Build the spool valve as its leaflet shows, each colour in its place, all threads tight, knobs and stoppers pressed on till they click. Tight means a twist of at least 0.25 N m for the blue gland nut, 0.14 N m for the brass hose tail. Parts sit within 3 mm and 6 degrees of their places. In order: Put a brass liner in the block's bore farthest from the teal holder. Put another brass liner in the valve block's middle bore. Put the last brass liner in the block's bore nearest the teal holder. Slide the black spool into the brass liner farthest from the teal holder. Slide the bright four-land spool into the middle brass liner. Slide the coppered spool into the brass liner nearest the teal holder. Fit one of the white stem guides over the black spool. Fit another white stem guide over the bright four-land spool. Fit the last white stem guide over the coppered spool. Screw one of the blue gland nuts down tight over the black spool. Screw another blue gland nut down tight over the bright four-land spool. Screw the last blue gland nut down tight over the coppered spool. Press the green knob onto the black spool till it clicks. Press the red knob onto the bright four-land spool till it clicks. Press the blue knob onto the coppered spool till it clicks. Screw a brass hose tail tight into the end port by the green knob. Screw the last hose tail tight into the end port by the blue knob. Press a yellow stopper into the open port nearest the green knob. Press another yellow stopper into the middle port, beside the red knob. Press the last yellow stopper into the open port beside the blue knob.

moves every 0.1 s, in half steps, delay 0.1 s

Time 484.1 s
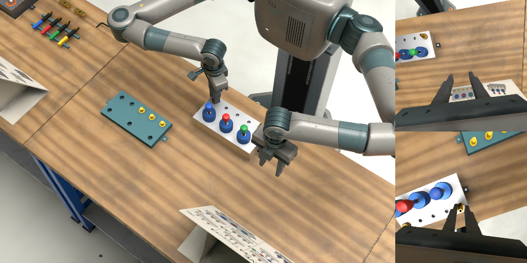C560 R499910516500600500452500588021e424849556 L540878429500600500578500437048e624813418

R501498502500358500500
R501498502498358499500e497490503
R501498502498358499500
R499498502498358499500
R501500502500386500500e495490503
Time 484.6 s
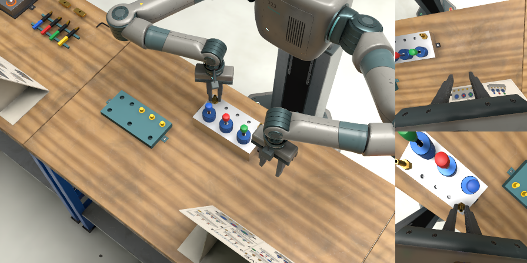C560 R499910516500600500400500503021e424846555 L540878429500600500578500437048e624813418

R499500502500432500500
hold
R501498502500492500500
hold
hold
